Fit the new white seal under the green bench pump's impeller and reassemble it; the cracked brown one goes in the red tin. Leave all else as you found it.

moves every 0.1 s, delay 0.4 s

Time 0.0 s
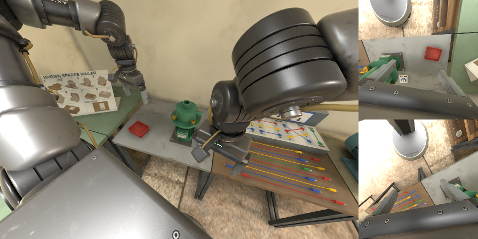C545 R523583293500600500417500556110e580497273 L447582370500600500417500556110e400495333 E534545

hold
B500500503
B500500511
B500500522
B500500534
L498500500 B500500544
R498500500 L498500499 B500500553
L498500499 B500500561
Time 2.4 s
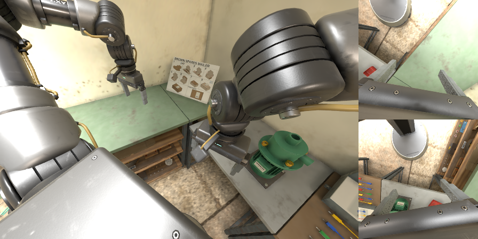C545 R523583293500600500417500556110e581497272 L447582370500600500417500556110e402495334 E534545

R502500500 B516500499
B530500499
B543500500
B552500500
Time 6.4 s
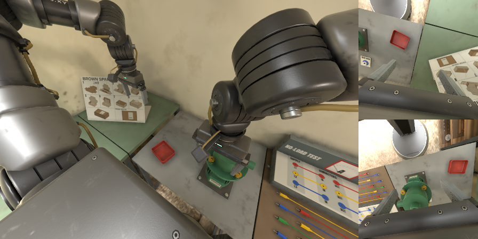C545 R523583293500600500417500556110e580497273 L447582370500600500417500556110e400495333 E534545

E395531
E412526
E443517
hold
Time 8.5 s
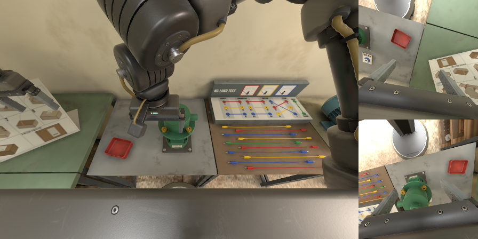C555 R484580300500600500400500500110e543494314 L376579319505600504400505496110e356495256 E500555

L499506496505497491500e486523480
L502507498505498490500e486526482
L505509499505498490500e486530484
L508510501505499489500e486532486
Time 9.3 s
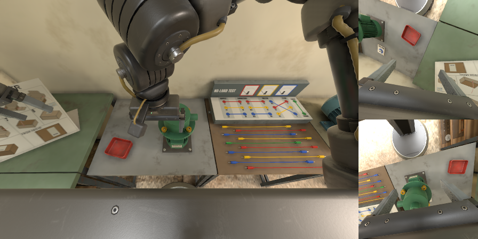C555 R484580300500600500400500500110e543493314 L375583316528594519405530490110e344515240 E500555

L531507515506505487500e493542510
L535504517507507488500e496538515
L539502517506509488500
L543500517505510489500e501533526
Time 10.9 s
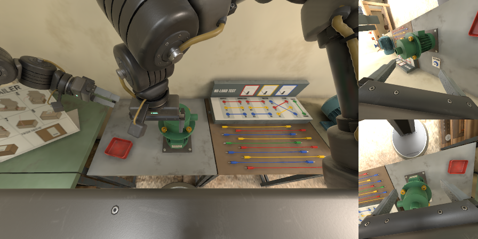C555 R484580300500600500400500500110e543494314 L438585334577563502441570540110e349554281 E500555

L518495495503510513500e528459524
L513495496503509514500e528456519
L508495497504507514500e528456513
L503495499504506515500e527456509
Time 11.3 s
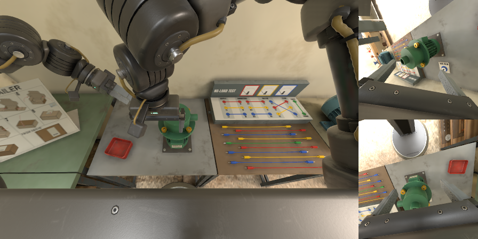C555 R484580300500600500400500500110e543494314 L453582332568572488444563554110e359542298 E500555

L499495500504505515500e527458505
L496494501505503514500e526459500
L493494503505502514500e525461497
L491493503505501513500e524464495
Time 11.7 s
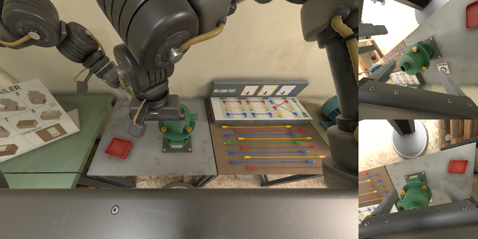C555 R484580300500600500400500500110e542494314 L459580330550585484440548564110e371523307 E500555

L490492504505500513500e522466493
L489491504504500512500e521470492
L489491504504499510500e519474491
L490492504504499509500e516477490
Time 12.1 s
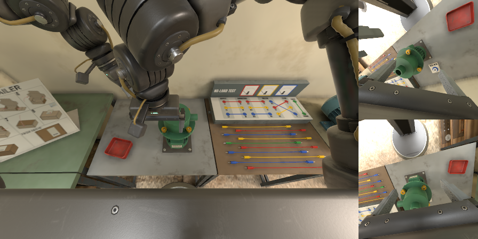C555 R484580300500600500400500500110e542494314 L458578331530595487435530570110e382506307 E500555

L490492503504499508500e515480491
L491492503503499507500e512483492
L493494502502499505500e510487493
L495496502502499504500e508490494
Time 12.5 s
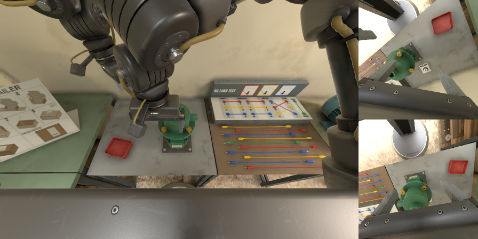C555 R484580300500600500400500500110e542494314 L453574333513599494431513571110e391493304 E500555

L496497501501499503500
L498498500
L499499500
hold
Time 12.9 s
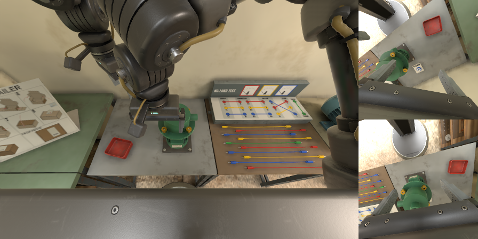C555 R484580300500600500400500500110e542494314 L449571334503600499429503571110e396485300 E500555

hold
hold
R510502504500515500460 L501500500501500500460
R520504508500529500460 L501500500501500500460
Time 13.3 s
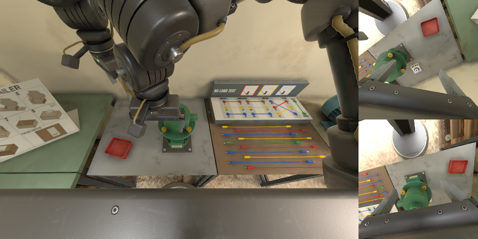C555 R484580300500600500400500500110e543494314 L448570334500600500429500570110e398484299 E500555

R526505509500535500460 L501500500500500500460
R526505509500535500460e524496501 L501500500499500500460
R524505509500535500460e524493499 L500500500500500500460
R524504509500536500500e524499502 L499499499500500500463
R524504508500535500500
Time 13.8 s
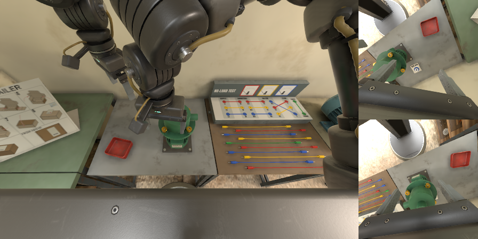C555 R489581301500600500402500521090e547495316 L448570334500600500429500570102e398484299 E500555

R524505509500535500500
R524505510500535500500
R524505510500536499500
R522505510500536499500
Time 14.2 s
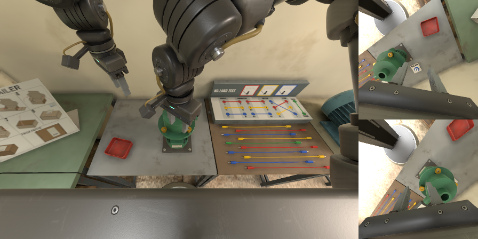C555 R499583305500600500426500568036e557494318 L448570334500600500429500570044e398484299 E500555

R519504510500536500500
R517504511500535500500e518503500
R515504512500535500500
R512504513500535500500e511498497
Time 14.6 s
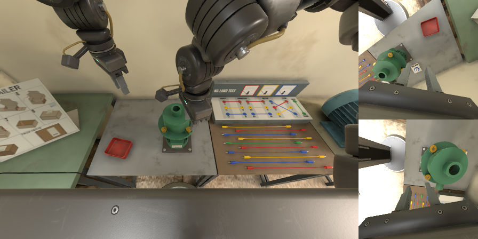C555 R509585309500600500471500596035e567497319 L448570334500600500429500570036e397484299 E500555

R509504514500535500500e507494495
R507503515501535500500e505498497
R504503515501535500500e504504501 L501501499
R502504516500535500500e501506503 L510506495
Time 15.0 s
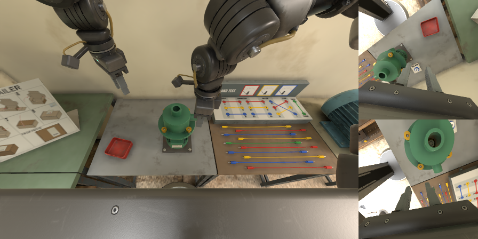C555 R517588314500600500524500597035e576500320 L448570334500600500429500570036e397484299 E500555

R500504517500535500500 L521512490
R498503518500535500500 L529517485
R496503518500535500500 L533518483
R493503519500535500500e490505504 L535520482
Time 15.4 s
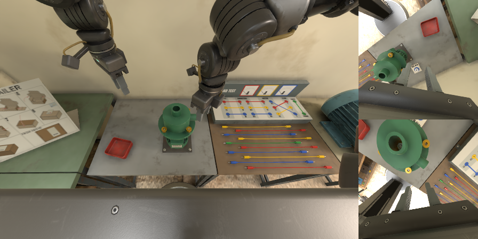C555 R520589321500600500570500571035e579499319 L448570334500600500429500570036e398484299 E500555

R490503520500535500500e486497500 L535520482
R488502521500535500500e483497501 L534520482500500500500e533504514
R486502521501535500500 L533521483
R486504521501535500500 L528527485
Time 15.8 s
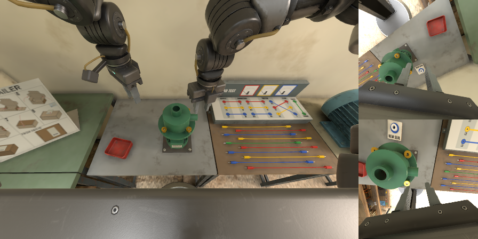C555 R519591328500600500597500526035e578503321 L459577328500600500429500570036e405486305 E500555

R486507522500534500500 L522533489
R487518520500531500500 L512536494
R489529516501526500500 L504535498e513523516
R494533509501515500500 L500531500e509520513
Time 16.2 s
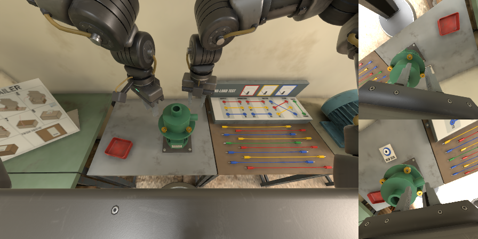C555 R514592339500600500594500467035e570504324 L476588320500600500429500570036e422490314 E500555

R498530503500505500500 L500524500
R500517499 L500513499
R500506499
hold
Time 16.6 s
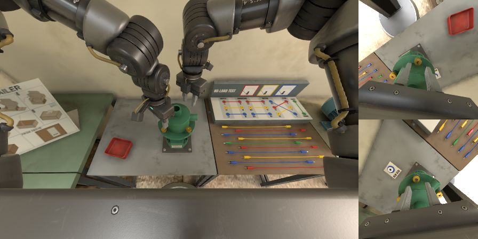C555 R509599346500600500574500433035e565511327 L480601318500600500429500570036e428498319 E500555

hold
R502504501500500500494 L499504499500500500494
R504508503 L498508499
R505511504 L498510499
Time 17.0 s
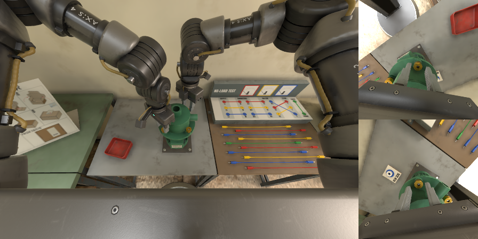C555 R508608346500600500571500430035e563517329 L480608318500600500429500570036e430502322 E500555

R504511504 L498510498
R504510503 L497511497500501500500
R504508502 L497510498
R505505499 L495505501
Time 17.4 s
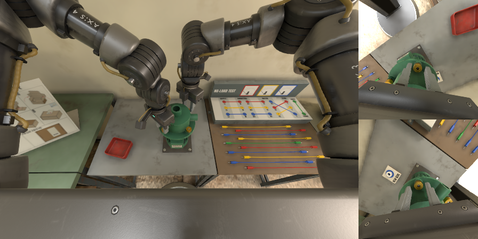C555 R509609347500600500571500430031e564519330 L480610317500600500429500570030e430504323 E500555

R505502496 L495501504
R497500490e499497499 L503500509
R489500486e491496499 L510500514
R485500490 L513499509
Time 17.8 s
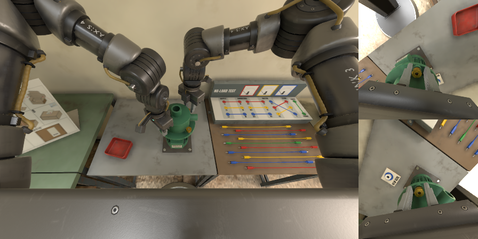C555 R511614348500600500571500430029e565522330 L479614317500600500429500571030e430507325 E500555

R490500502 L509499497
R500500512 L501500488
R510500515 L490500487
R513499509 L487500493
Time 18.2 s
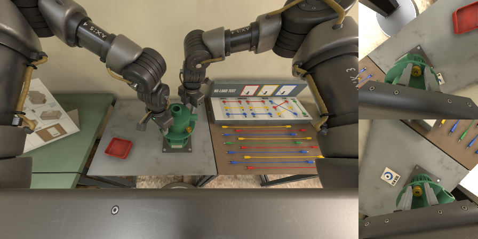C555 R509614346499600501571501429031e564521330 L480614319501600499430501571031e430508325 E500555

R510499496 L490500503e490498498
R500499487 L499500512
R490500485 L510499514
R487500492 L513499509
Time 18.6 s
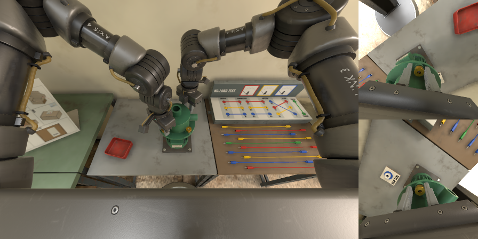C555 R509614349500600499571499430030e563521330 L480614317500600501429499571031e432508325 E500555

R490500502 L509500498
R500500512 L500500488
R510500514 L490500485
R512500507 L487500492
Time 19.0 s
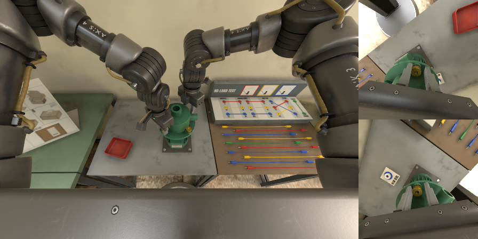C555 R509614346499600501571501429031e564521330 L480614319500600499430501571031e430508325 E500555

R510499497 L490500504
R500499487 L500500513
R490500486 L510499514
R486500492 L512499508
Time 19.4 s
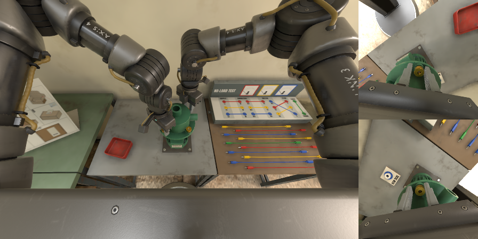C555 R510614349500600499571499430030e563522331 L480614316500600501429499571030e432507325 E500555

R489500502 L509499498
R499500512500500500500 L500500488e506495498
R510500515 L490500486
R513500507 L487500492
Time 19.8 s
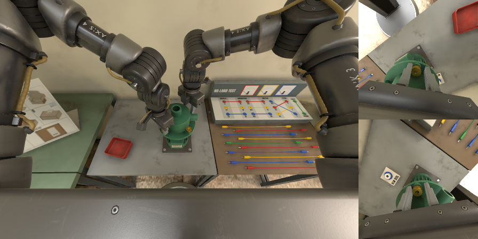C555 R509614346500600501571501430030e563521330 L481614319500600499430501571030e431508325 E500555

R510499497 L490500504
R500500488e502497499 L500500513
R489500486e492496499 L510500514
R487500492 L512500508
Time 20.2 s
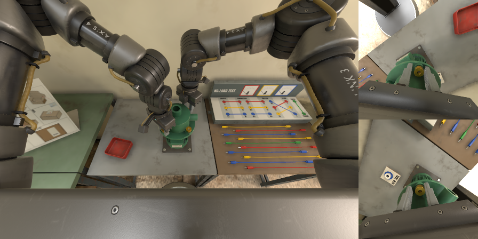C555 R510614349500600499571499430030e563522331 L480614316500600501429499571030e432507325 E500555

R490500503 L509500498
R500500512 L500500488
R510500514 L490500486
R512500507 L488500493
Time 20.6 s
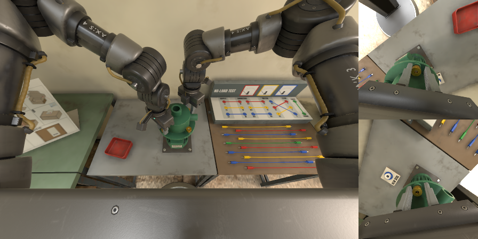C555 R509614346499600501571501429031e564521330 L480614319500600499430501571031e430508325 E500555

R510500497 L490500504
R500500487 L499500512
R490500486 L510499514
R487500492 L512499508
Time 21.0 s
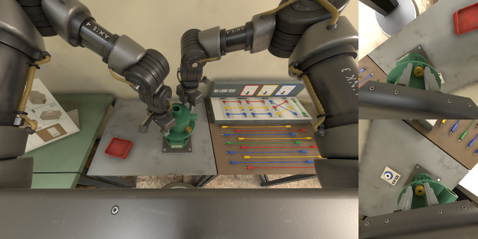C555 R510614349500600500571500430030e564521330 L480614316500600500429500571030e430508325 E500555

R490500503 L509500497
R500500512 L500500488
R510500514 L490500487e496495497
R512499508 L488500493
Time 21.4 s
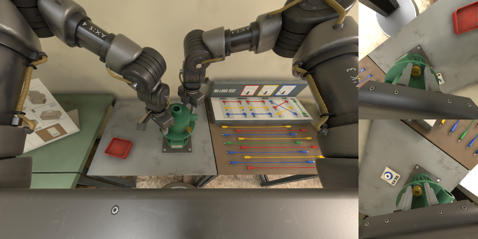C555 R509614346499600501571501429030e564521330 L480614319501600499430501571031e430508325 E500555

R510499496 L489500504
R500500487 L499499512
R490500486 L510500514
R487500492 L513500508
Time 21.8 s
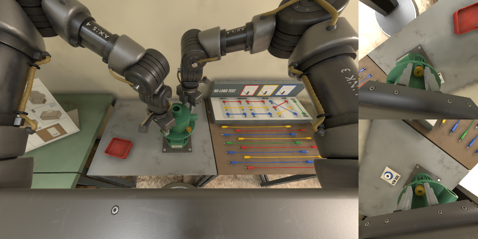C555 R510614348500600500571499430030e563521330 L480614316500600500429500571030e432507325 E500555

R490500503 L509499497
R499500512 L500500488
R510500514 L490500487
R512499507e510496499 L487500492
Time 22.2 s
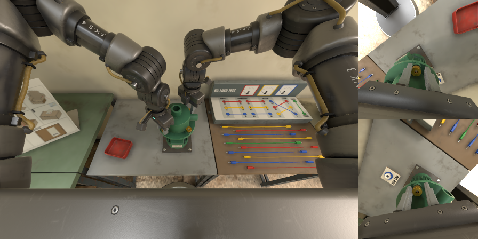C555 R509614345500600501571501429030e563521330 L481614320500600499430501571030e432508325 E500555

R510499497 L490500504
R500500487 L499500513
R490500486 L510500515
R487500492 L512500508
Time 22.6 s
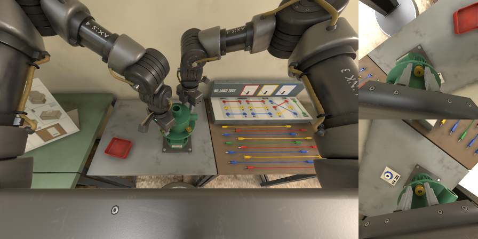C555 R510614348500600499571499430030e563522331 L480614317500600501429499571030e431508325 E500555

R490500502 L509500497
R499500512 L500500488e506495498
R510500514 L490499486
R513500508 L487499493
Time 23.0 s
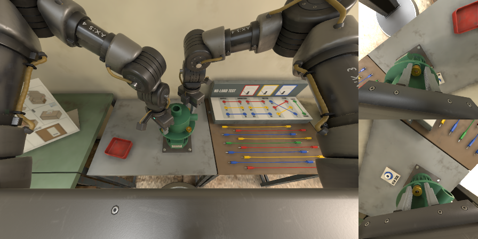C555 R509614346499600501571501429031e564521330 L481614319501600499430501571031e430509325 E500555

R510500497 L490500504
R500500488 L499500512
R490499486 L510500514
R487499492 L513500508
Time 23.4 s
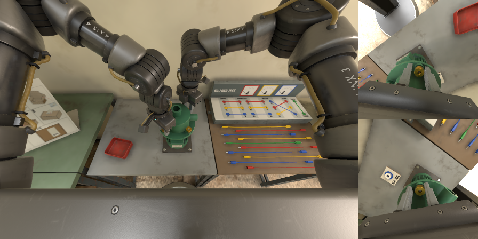C555 R509614348500600499571499430030e563521330 L480614317500600501429499571030e432507325 E500555

R490500502 L510500497
R499500512 L500500488
R510500514 L489499487
R513499508 L487499492
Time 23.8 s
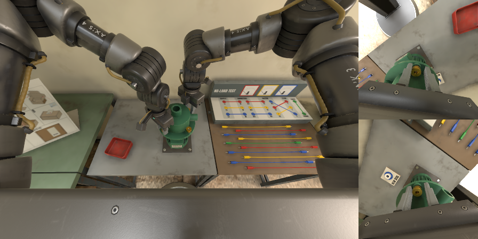C555 R509614345500600501571501429030e563521330 L481614320500600499430501571030e431508325 E500555

R510499496 L490500504
R500500487 L499500512
R490500486 L510500514
R487500491 L512500508e514498499
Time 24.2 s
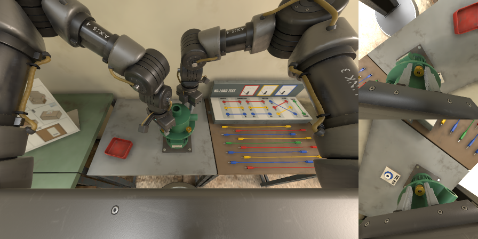C555 R510614349500600500571500430030e564521330 L480614316500600500429500571030e430508325 E500555

R489501502e486498499 L509500498
R499500512 L500500488
R509499515 L491499486
R508499509 L492500492
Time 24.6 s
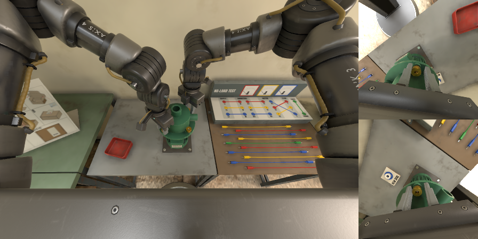C555 R509614345500600501571501429030e563521330 L481614319501600499430501571030e431508325 E500555

R503499499 L497500502
hold
R501500497 L499500502
hold
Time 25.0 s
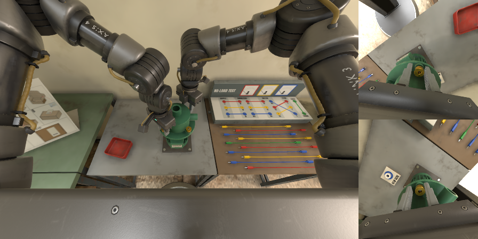C555 R509614348500600499571499430030e563521330 L480613317500600501429499571030e432507325 E500555

R500500500
R500500500
R504500499 L496500500
R507500498 L493500501
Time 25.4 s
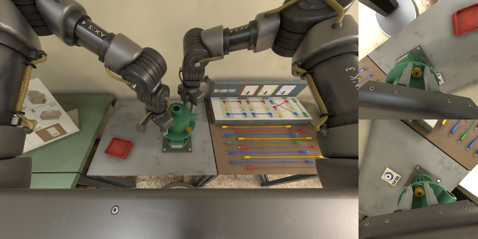C555 R510614348500600500571500430029e564520330 L480613317500600500429500571030e430507325 E500555

R500499492 L500499508
R491499487 L508499513
R488500492 L511500508
R490501503 L509500498
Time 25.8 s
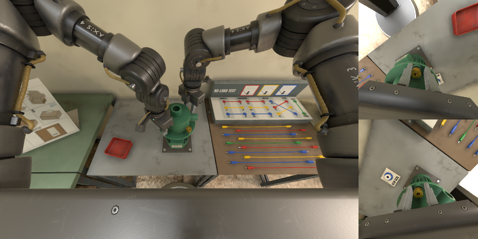C555 R511614348500600500571500430030e565520330 L479614317500600500429500571030e430507325 E500555

R499500513 L501500489
R510500514 L490499486
R512499508 L487499493
R510499496 L490500503
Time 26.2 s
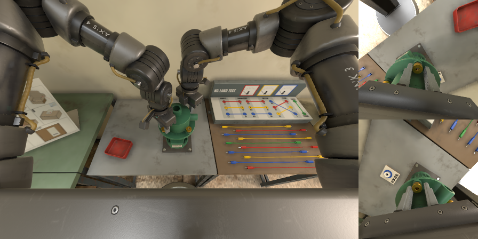C555 R508613345500600500571500430029e563520330 L482614319500600499429501571030e431508325 E500555

R500500487 L500500512
R490500486 L510500514e508499500
R487500492 L513500508
R490500503 L510500498
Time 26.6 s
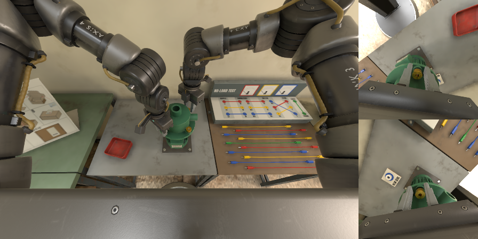C555 R511613349500600500571500430029e564521330 L478613316500600500429500571030e430508325 E500555

R499500512 L500500488
R509500514 L489500486
R512500507 L487500492
R510500497 L490500503
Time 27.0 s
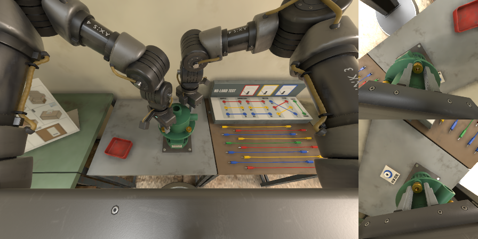C555 R508613346500600501571500430029e563521330 L482613319500600500429500571030e431508325 E500555

R500500488 L500500513
R490500486e492496499 L510500514
R487500492 L512499508
R490500503 L509499497
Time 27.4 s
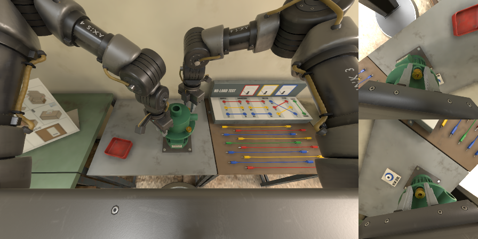C555 R512613348500600500571500430030e566521330 L478613317500600500429500571030e429508325 E500555

R500499512 L500500488
R510500514 L490500487
R512499508 L488500493
R510499497 L490500504
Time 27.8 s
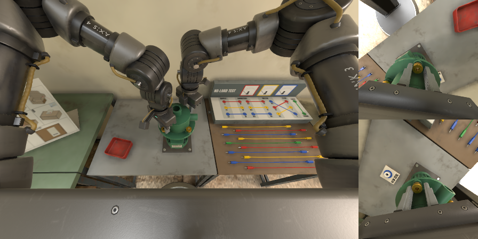C555 R508614346500600501571500430029e563520330 L482613319500600500429500571030e431508325 E500555

R500500488 L499500512
R490500486 L510500514e508499500
R487500492 L513500508
R490500502 L510499497
